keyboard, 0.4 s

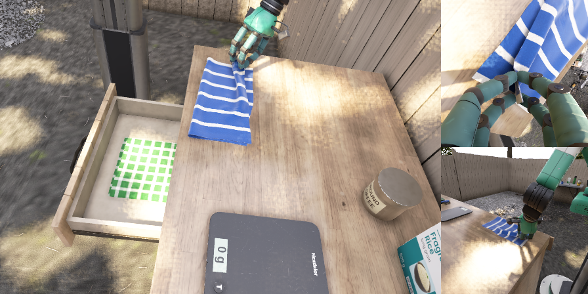R 132 532 732, -36 88 -31, -66 -47 -59, 0, tips 18 -3 146, 18 10 148, -18 9 149, -18 -5 147. Camera 863, 11 78 61, 99 -14 0

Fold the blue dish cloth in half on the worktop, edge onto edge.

> d6 f7 w1 k2 j2
